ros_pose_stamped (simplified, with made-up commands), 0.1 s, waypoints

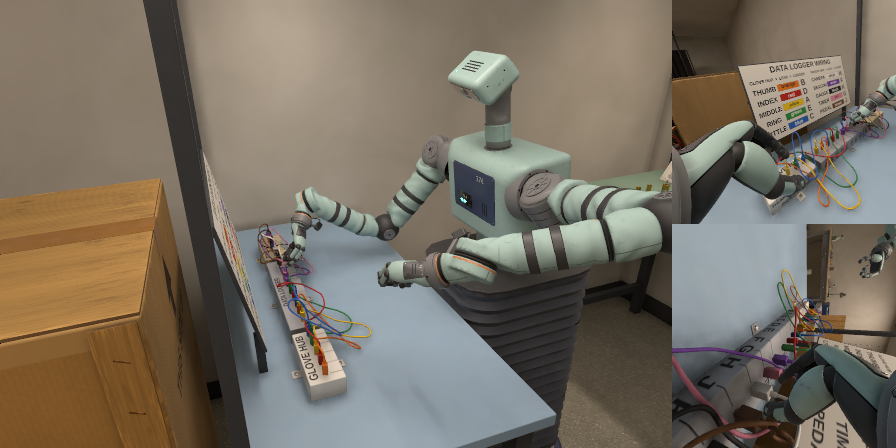R 582 -211 907, 65 0 -76, 0 100 0, 17, tips 11 18 105, 13 58 105, 5 37 63. L 439 245 1057, 0 -64 -77, -94 25 -21, 16, tips 13 -19 105, 13 -60 105, 5 -36 62. Base. Camera 756 963 1535, -25 -88 -40, -95 29 -5
right_pose: {position: {x: 0.5824, y: -0.2112, z: 0.9068}, orientation: {x: 0.000, y: 0.939, z: -0.001, w: 0.344}}
right_gripper: {position: 0.0173}
right_thumb: {thumb_x: 0.0109, thumb_y: 0.0177, thumb_z: 0.1045}
right_index: {index_x: 0.0128, index_y: 0.0582, index_z: 0.1052}
right_middle: {middle_x: 0.0048, middle_y: 0.0370, middle_z: 0.0626}
left_pose: {position: {x: 0.4386, y: 0.2447, z: 1.0570}, orientation: {x: 0.544, y: -0.767, z: 0.276, w: 0.198}}
left_gripper: {position: 0.0162}
left_thumb: {thumb_x: 0.0131, thumb_y: -0.0193, thumb_z: 0.1046}
left_index: {index_x: 0.0125, index_y: -0.0600, index_z: 0.1052}
left_middle: {middle_x: 0.0054, middle_y: -0.0362, middle_z: 0.0619}
base: {forward: 0.0000, left: 0.0000, turn_left: 0.000}

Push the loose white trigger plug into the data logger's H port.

right_pose: {position: {x: 0.5745, y: -0.2127, z: 0.9191}, orientation: {x: 0.000, y: 0.940, z: 0.002, w: 0.340}}
right_gripper: {position: 0.0205}
right_thumb: {thumb_x: 0.0104, thumb_y: 0.0138, thumb_z: 0.1049}
right_index: {index_x: 0.0125, index_y: 0.0574, index_z: 0.1059}
right_middle: {middle_x: 0.0047, middle_y: 0.0370, middle_z: 0.0627}
left_pose: {position: {x: 0.4387, y: 0.2444, z: 1.0570}, orientation: {x: 0.544, y: -0.768, z: 0.273, w: 0.200}}
left_gripper: {position: 0.0163}
left_thumb: {thumb_x: 0.0130, thumb_y: -0.0186, thumb_z: 0.1045}
left_index: {index_x: 0.0131, index_y: -0.0602, index_z: 0.1048}
left_middle: {middle_x: 0.0054, middle_y: -0.0364, middle_z: 0.0612}
